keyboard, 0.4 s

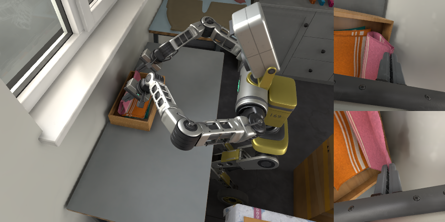R -146 777 896, -69 70 16, -68 -71 16, 2. L -195 777 690, -69 70 17, -69 -71 16, 2. Base. Camera 931, 0 78 62, 100 0 0

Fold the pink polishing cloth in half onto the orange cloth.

R> d20 f20 s5 l1 x2 L> d21 f20 s5 l1 x1
